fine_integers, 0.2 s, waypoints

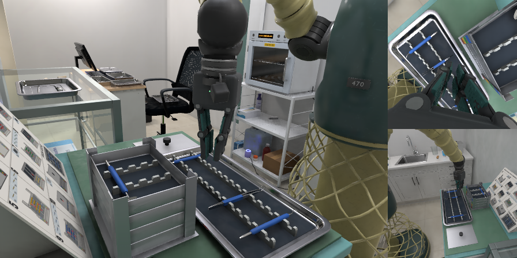R 745 -91 157, 1 1 -100, 46 -89 0, 12. Camera 1109 223 375, -66 -67 -35, -72 69 3
74498,-9113,15747,-30492,-7435,-228,1227

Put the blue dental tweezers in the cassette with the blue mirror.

71002,-7225,13513,-31228,-3136,-166,1228
